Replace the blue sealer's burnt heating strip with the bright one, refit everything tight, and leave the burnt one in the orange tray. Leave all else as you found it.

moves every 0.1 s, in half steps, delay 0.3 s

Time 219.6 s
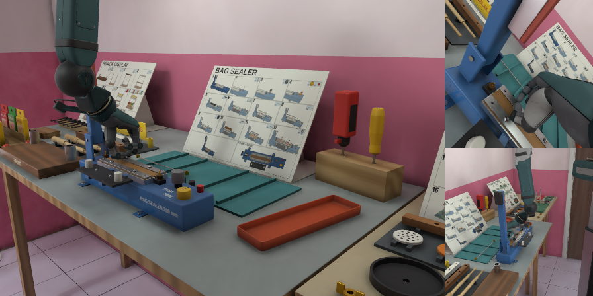C516 R441570470506600501555496583000t518536606i519555608m506544570e429431448

hold
Ri501492497
Rt497502500i502498500
Rt495500500i503500500
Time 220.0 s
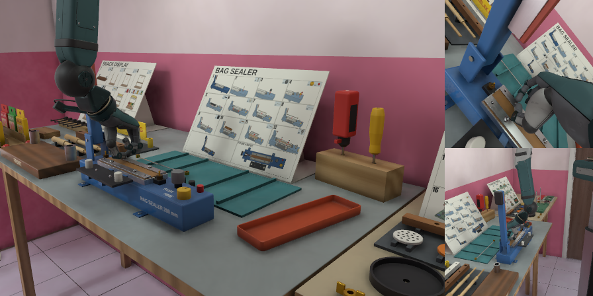C516 R441570470506600501555496583000t515537606i523554608m506544570e429431448

Rt494498499i503502499
Rt497498499i502504500
Rt502497499i498505500
Rt507497500i494504500
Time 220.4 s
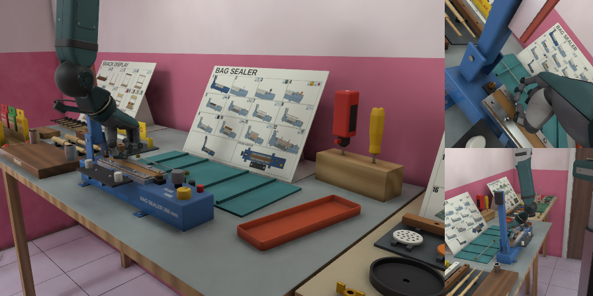C516 R441571470506600501555496583000t510537606i526554608m506544570e429431448

Rt509497500i492503500
Rt507499500i494500500
Rt504503499i497496499
Rt501507498i500492498
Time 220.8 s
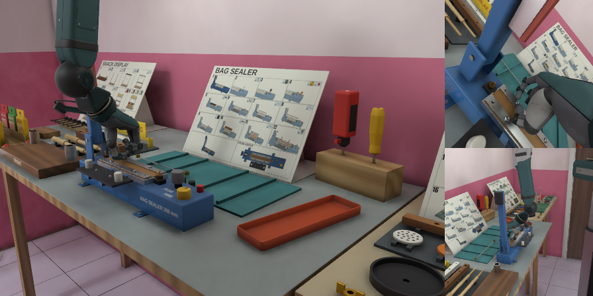C516 R441571470506600501555496583002t515534605i521559608m506544570e429431448

Rt501509498i502490497
Rt499507498
hold
Rt498507497i501492496
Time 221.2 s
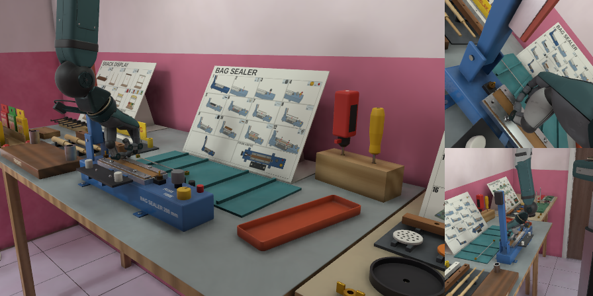C516 R441570470506600501555496583000t518536605i519556608m506544570e429431448

hold
Rt498508496i501492496
hold
Rt499509496i501491496
